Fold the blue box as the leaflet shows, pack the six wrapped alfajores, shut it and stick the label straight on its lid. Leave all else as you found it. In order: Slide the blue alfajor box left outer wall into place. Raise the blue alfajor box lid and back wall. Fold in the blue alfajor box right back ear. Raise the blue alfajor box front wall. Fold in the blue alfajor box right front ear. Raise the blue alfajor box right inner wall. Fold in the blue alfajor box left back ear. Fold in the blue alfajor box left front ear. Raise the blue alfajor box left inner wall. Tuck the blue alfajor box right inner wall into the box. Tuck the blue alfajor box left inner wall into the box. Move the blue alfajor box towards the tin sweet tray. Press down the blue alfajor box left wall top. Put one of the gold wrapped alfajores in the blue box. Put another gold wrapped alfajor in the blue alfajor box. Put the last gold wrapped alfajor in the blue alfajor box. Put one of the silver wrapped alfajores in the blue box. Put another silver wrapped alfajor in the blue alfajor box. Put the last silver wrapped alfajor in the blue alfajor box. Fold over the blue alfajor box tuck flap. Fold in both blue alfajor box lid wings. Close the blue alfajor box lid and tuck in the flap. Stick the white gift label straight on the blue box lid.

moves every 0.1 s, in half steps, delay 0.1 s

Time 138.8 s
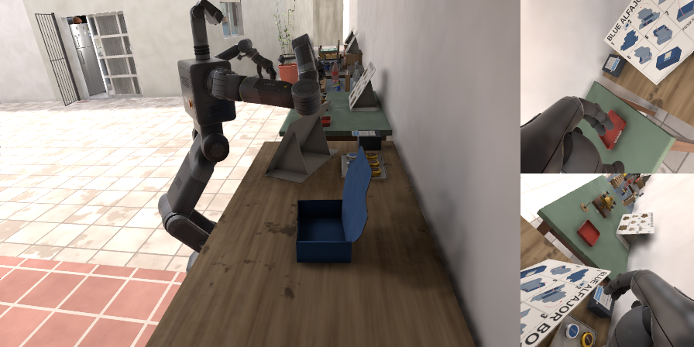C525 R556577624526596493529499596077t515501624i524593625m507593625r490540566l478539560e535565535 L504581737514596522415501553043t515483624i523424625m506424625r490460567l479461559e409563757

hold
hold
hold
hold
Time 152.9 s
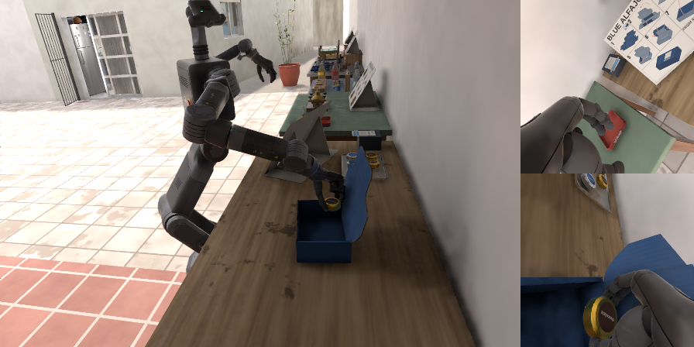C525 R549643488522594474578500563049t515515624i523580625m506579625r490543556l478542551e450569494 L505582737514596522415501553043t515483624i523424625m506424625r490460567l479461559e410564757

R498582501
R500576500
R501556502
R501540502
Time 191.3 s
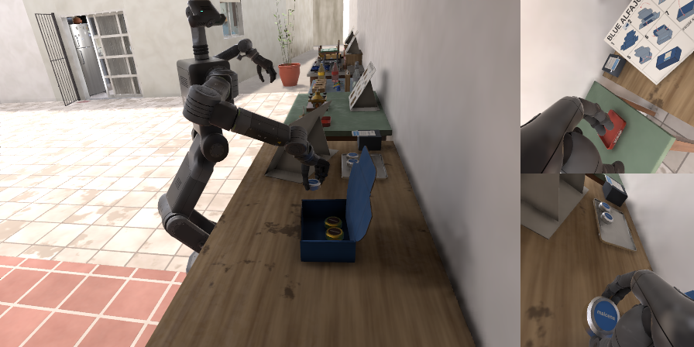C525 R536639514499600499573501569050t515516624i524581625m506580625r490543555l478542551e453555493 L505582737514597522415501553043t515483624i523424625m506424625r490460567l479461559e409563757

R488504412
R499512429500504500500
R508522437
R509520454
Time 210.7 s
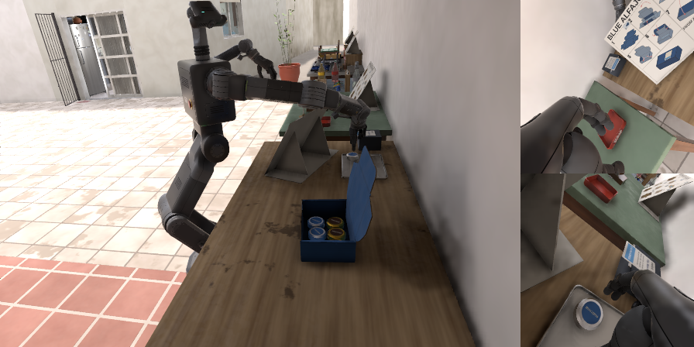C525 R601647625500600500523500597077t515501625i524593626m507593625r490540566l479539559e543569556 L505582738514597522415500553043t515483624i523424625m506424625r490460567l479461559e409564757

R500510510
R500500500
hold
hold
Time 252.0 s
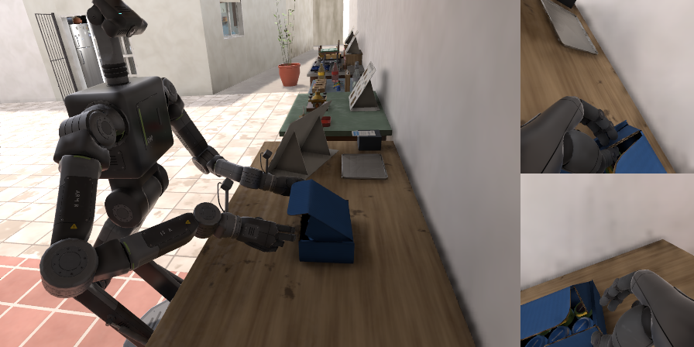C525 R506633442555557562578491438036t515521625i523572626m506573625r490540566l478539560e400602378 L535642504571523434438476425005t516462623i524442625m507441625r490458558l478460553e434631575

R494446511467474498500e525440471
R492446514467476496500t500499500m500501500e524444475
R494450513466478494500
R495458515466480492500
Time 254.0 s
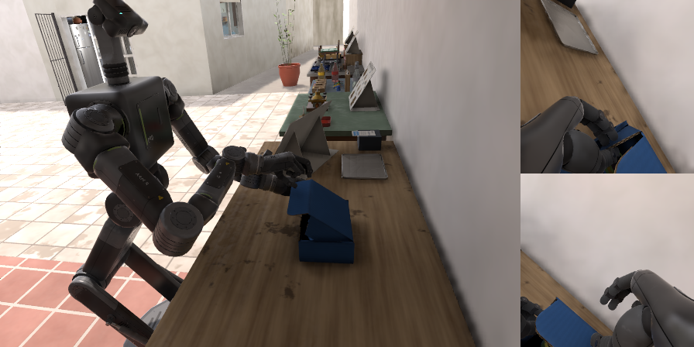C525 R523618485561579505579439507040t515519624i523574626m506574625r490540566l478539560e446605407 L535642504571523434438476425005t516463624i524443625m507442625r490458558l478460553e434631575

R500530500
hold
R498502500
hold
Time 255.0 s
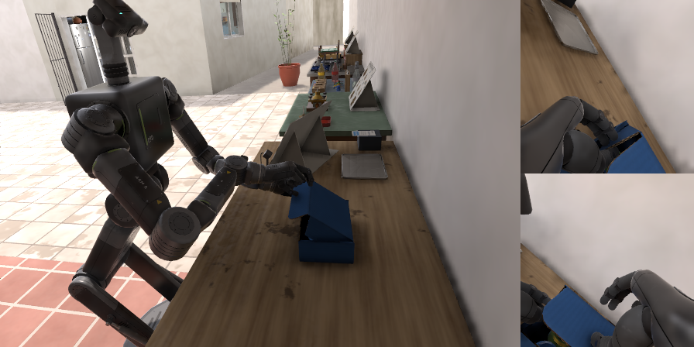C525 R524625485561579505579439507039t515520624i523574626m506574625r490540566l478539560e444607407 L535642504571523434438476425005t515463624i524443625m507441625r490458558l478460553e434631575

L500496498t500495498i500499500
Rt500497501
Lt501495499i499501500
hold
hold
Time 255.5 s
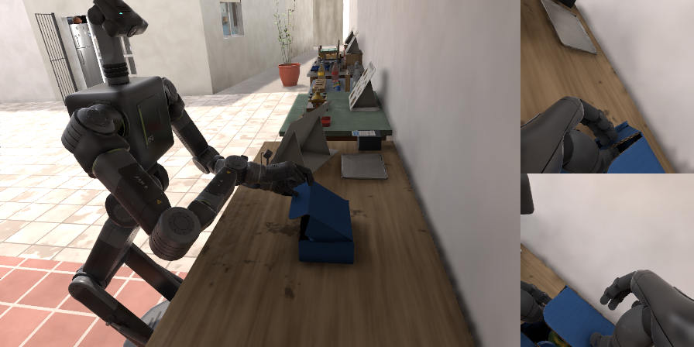C525 R524625485561579505579439507040t515520625i523574626m506574625r490540566l478539560e444607407 L535642504571523434438476425005t515462624i523442625m507441625r490458558l478460553e435631575

Lt501498499m500502499
Lt500500499i501500500m500501500
Lt500501500i500499500m500499500
Lt500502500i500498500m500498500
L498498500t500502500i500497500m500497500
Lt500503500i500497500m500497500
Rt500498500 Lt500508500i500492500m500492500r500500502l500500502
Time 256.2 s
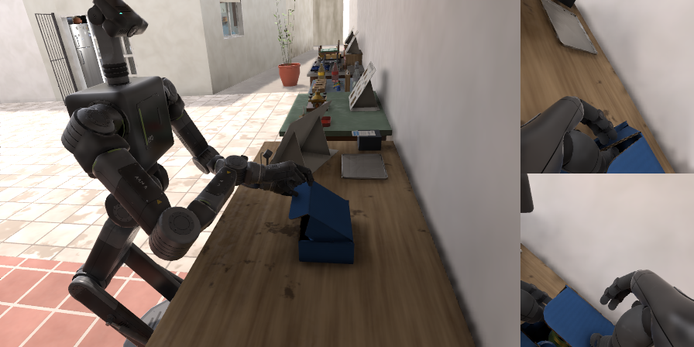C525 R524625485561579505579439507040t515519625i523574626m506574625r490540566l478539560e444607407 L535642504571523434438476425010t515464624i523440625m507439625r490458558l478460553e435631575

Lt500508501m500494500r500502503
Lt500507501r500502504
Lr500502504l500500502
hold
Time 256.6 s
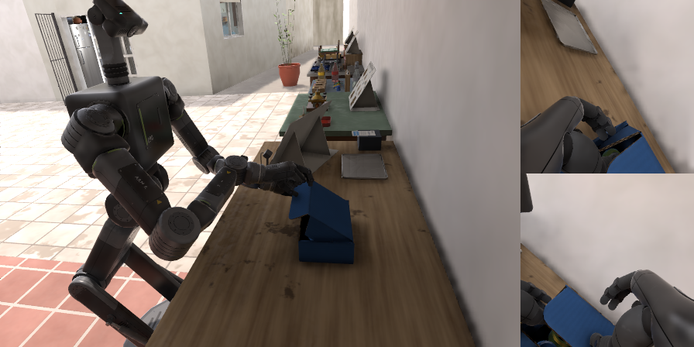C525 R524625485561579505579439507040t515519625i523574626m506574625r490540566l478539560e444607407 L535642504571523433438476425025t515473624i523433625m507432625r490460562l478460555e435631575

Lr500500502l500500502
L498498500501500496500r500500502
Rt500498500 L496498503502502489500l500500502
L494498503505502485500t500501500i500499500l501501502e476510492
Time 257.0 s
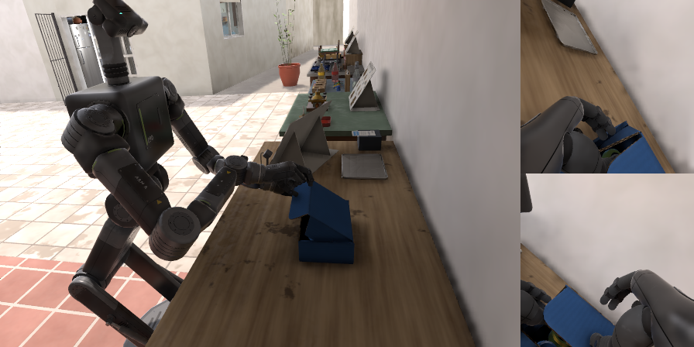C525 R524625485561579505579439507040t515519625i523574626m506574625r490540566l478539560e444607407 L535642504571523434438477425027t515474625i523432625m507432625r490460565l478460557e434631575

L491498506505502485500l501501502
Rt500499500 L483498507504500491500t500501500i500499500m500499500r500499500e464514490
L472498511506500501500t500501500i500499500e458514495
L460498513508500511500e458512504
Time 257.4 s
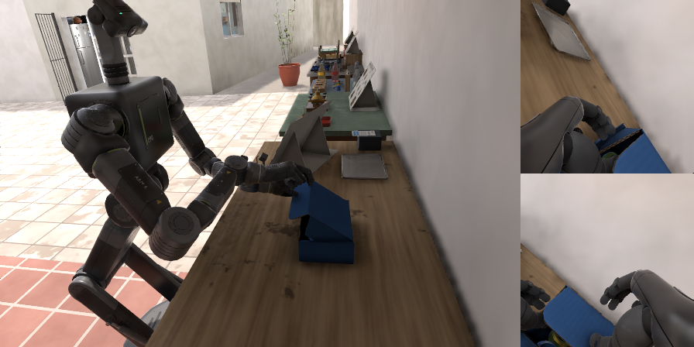C525 R524625485561579505579439507041t515519624i523574626m506574625r490540566l478539560e444607407 L534642505572519433435485426028t515475625i523432625m507432625r490460566l479461559e430633574

L452498515509502517500e470502524
L453496519513508518500
Rt499499500 L462494525519518513500
L477492531522526508500
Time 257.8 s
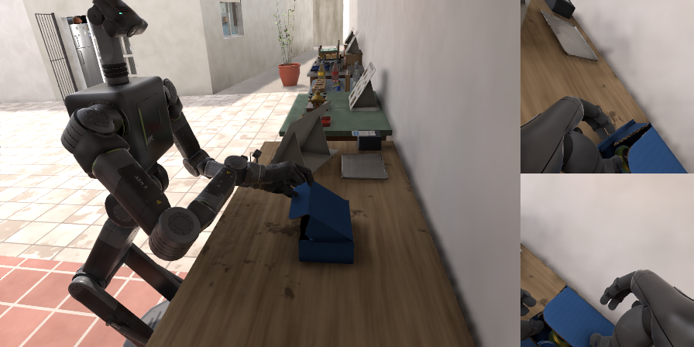C525 R524625485561579505579438507041t515519624i523574626m506574625r490540566l478539560e444607407 L525642508569529434435483426029t515476625i523431625m507431625r490460566l479461560e424633578

L488492533523532502500
L496490531524534496500
L499492527523536494500
L504490522523536492500e534442575
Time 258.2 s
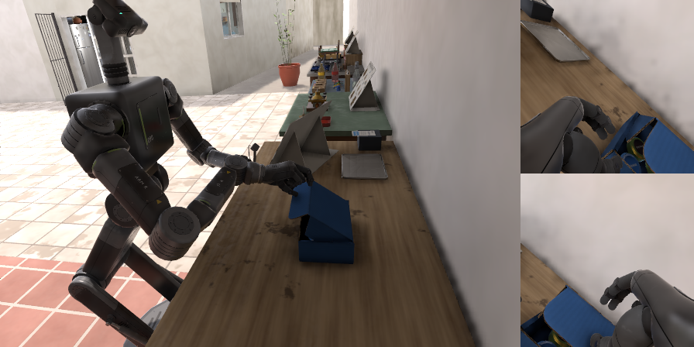C525 R524625485561579505579438507041t515519624i523574626m506574625r490540566l478539560e444607407 L521641513555541427422492437029t515476625i523431625m507431625r490460566l479461560e426627593

Rt500500499 L507492515523534492500e538440564
L508492513523534492500e540442552
L512494508523534492500e538446542
L516494507523534490500e539448536
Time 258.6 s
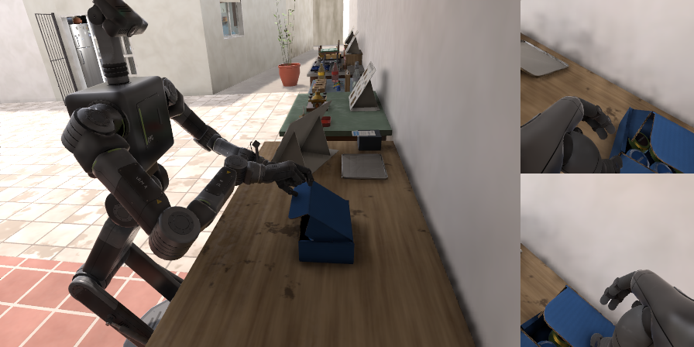C525 R524625485561579505579439507041t515519624i523574626m506574625r490540566l478539560e444607407 L522640517540551423410505457029t515476625i523431625m507431625r490460566l479461560e433616605

Rt500500501 L517494505524534487500e540448529
L519492505524532485500e539448523
L519492503521532484500e540450517
L520494500521532482500
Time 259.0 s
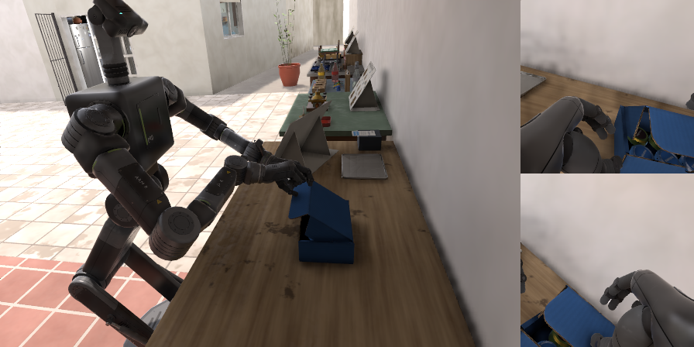C525 R524625485561579505579439507040t515519624i523574626m506574625r490540566l478539560e444607407 L525640518527560425404518480029t515476625i523431625m507431625r490460566l479461560e441606611

R500500498 L520496498521532482500
Rt501501500 L520494496519532482500
L520494496519532480500
L517496495518532478500
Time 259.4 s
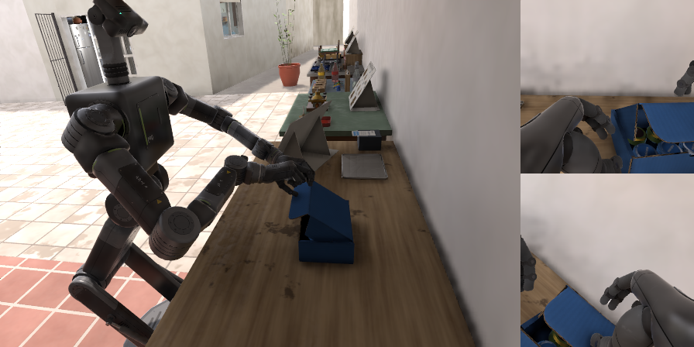C525 R524625485561579505579439507040t515519624i523574626m506574625r490540566l478539560e444607407 L528639518519567429405530504029t515476625i523431625m507431625r490460566l479461560e448597613

L517498491518530478500
L516500487518528478500
L518502485518528476500
L518506485518528474500
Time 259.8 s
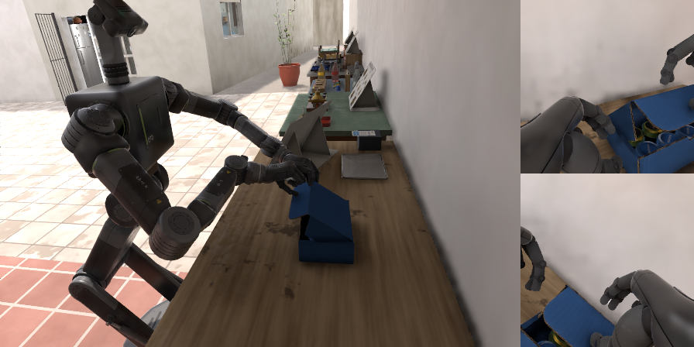C525 R524625485561579505579439507040t515520624i523574626m506574625r490540566l478539560e444607407 L532640517515574434413542527029t515476625i523431625m507431625r490460566l479461560e455591611

L517508483515528471500
L517510481513528471500
L517512481511528470500
L519512480508528468500
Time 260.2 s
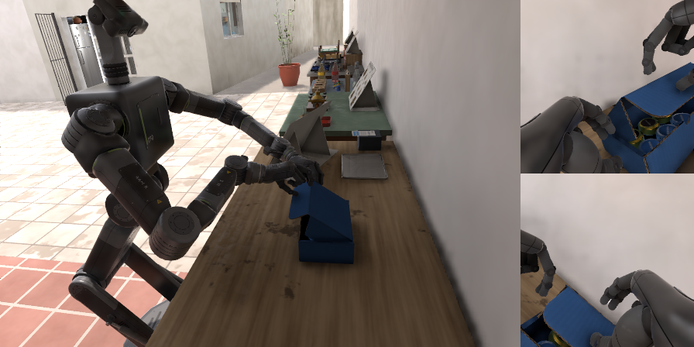C525 R524625485561579505579439507040t515520624i523574626m506574625r490540566l478539560e444607407 L536642514516577439429552547029t515476625i523431625m507431625r490460566l479461560e460591607

L516516479504526469500
L515520481503522473500
L510526486503514481500
L505526493500508490500
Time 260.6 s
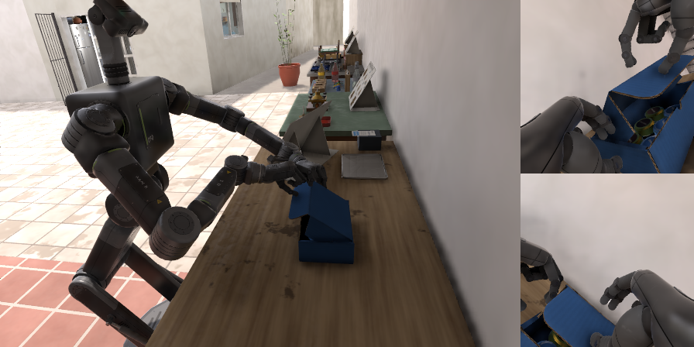C525 R524625485561579505579439507040t515520624i523574626m506574625r490540566l478539560e444607407 L540645511521576439450562560029t515476625i523431625m507431625r490460566l479461560e462597599

Rt500500501 L499528496
L498528498i501499500
L497528496
Rt500499500 L498526498
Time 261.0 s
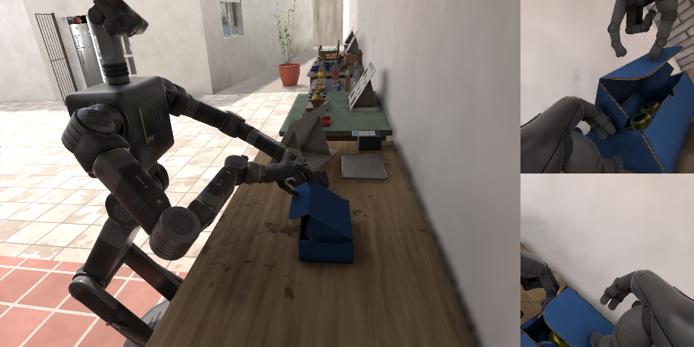C525 R524625485561579505579439507039t515520625i523574626m506574625r490540566l478539560e444607407 L541650510523575438455565562029t515476625i523431625m507431625r490460566l479461560e462601595

L497524496
hold
Li499506500
Rt500499500 Li499507500
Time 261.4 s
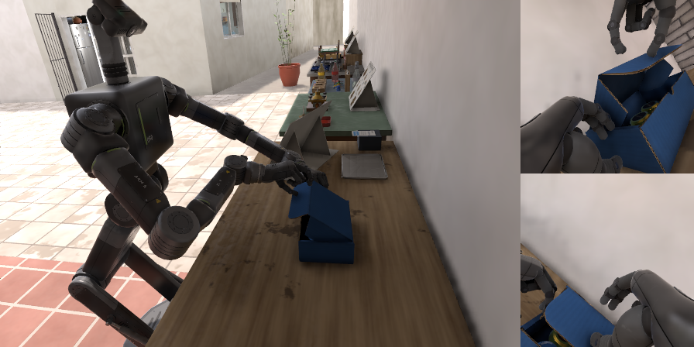C525 R524624485561579505578438507039t515520625i523574626m506574625r490540566l478539560e444607407 L540651511523574436456566561032t515476625i525426625m507431625r490460566l479461560e461603594

Rt500498499 Li498508500
R504508497501504504500 Li498509500
R504516497499508506500 Li498510500
R506520497e506502511 Li499510499
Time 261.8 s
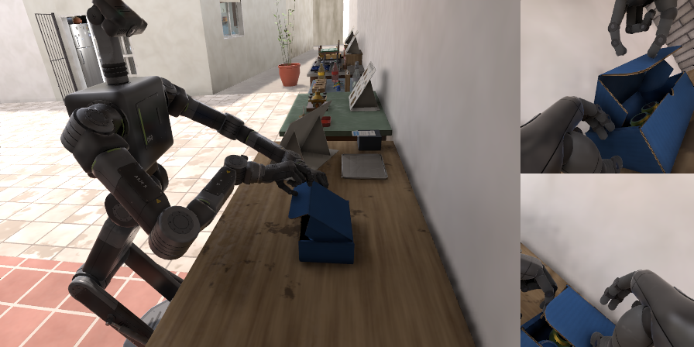C525 R524625485560580504579439506039t515520624i523574626m506574625r490540566l478539560e444607407 L540651510523573436456567560031t515476625i524427626m507431625r490460566l479461560e461603594

R508520497500504502500 Li499510499
R513518494501502494500 Li499511498
R515518493500502490500t500498501
R521516492 Li498512498
